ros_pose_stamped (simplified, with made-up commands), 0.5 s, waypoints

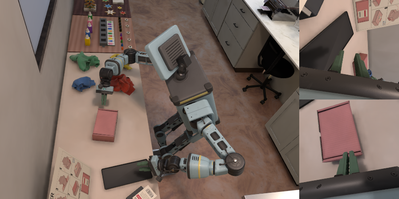R 585 -78 125, 15 56 -82, 96 -27 0, 4. L 427 412 118, 79 -31 -53, 36 -47 81, 28. Base. Camera 673 953 1382, -25 -61 -75, -97 22 13
right_pose: {position: {x: 0.5853, y: -0.0783, z: 0.1249}, orientation: {x: -0.759, y: -0.576, z: -0.240, w: 0.185}}
right_gripper: {position: 0.0038}
left_pose: {position: {x: 0.4274, y: 0.4124, z: 0.1177}, orientation: {x: 0.790, y: 0.375, z: 0.332, w: 0.353}}
left_gripper: {position: 0.0280}
base: {forward: 0.0000, left: 0.0000, turn_left: 0.000}

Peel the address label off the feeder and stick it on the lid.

right_pose: {position: {x: 0.5862, y: -0.0796, z: 0.1240}, orientation: {x: -0.759, y: -0.576, z: -0.240, w: 0.185}}
right_gripper: {position: 0.0069}
left_pose: {position: {x: 0.3399, y: 0.5166, z: 0.0981}, orientation: {x: 0.575, y: 0.514, z: 0.383, w: 0.509}}
base: {forward: 0.0000, left: 0.0001, turn_left: 0.000}
